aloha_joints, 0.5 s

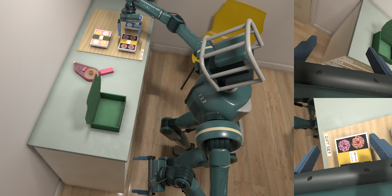R joints 81 57 -57 44 -77 115 -92, 492 -469 130, -6 57 -82, 99 -4 -10, 110. L joints -15 53 51 144 -108 87 37, 364 370 171, 78 -11 -62, 9 -95 29, 110. Torso joints 279. Camera 382 624 1103, -3 -55 -83, -99 -8 9
[-0.270, 0.918, 0.894, 2.507, -1.888, 1.520, 0.653, 1.00, 1.414, 1.001, -0.994, 0.766, -1.342, 2.001, -1.602, 1.00, 0.279]

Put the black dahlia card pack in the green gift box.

[-0.270, 0.918, 0.894, 2.507, -1.887, 1.520, 0.654, 1.00, 1.463, 0.865, -1.082, 0.416, -1.502, 1.968, -1.858, 1.00, 0.279]
